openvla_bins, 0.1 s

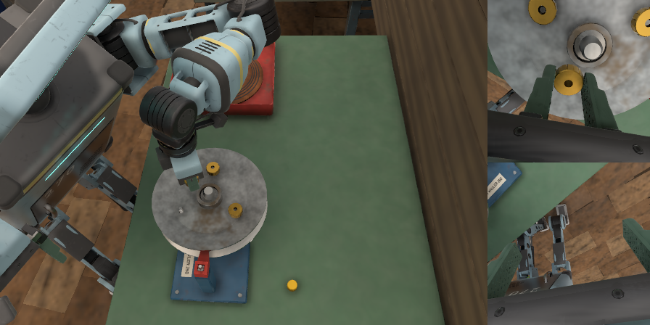R -298 178 534, 6 55 83, -49 74 -45, 110. L -108 32 806, 6 54 84, 33 78 -53, 29. Base. Camera 882, -6 -55 -84

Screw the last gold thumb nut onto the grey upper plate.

128 128 128 128 128 128 255 121 138 124 127 123 120 0 128 128 128
